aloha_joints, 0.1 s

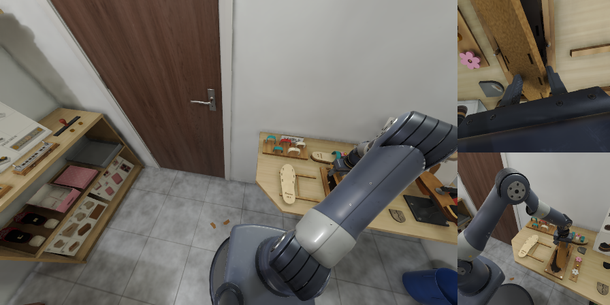R joints 37 56 75 4 42 -46, 502 -317 62, 13 -3 -99, -10 99 -4, 45. Torso joints 541. Base. Camera 14 168 759, 60 10 -79, 17 -99 0
[0.645, 0.973, 1.313, 0.077, 0.739, -0.805, 0.41, 0.541, 0.000, 0.000, 0.000]

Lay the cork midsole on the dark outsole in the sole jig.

[0.650, 0.987, 1.301, 0.080, 0.740, -0.813, 0.72, 0.541, 0.000, 0.000, -0.001]
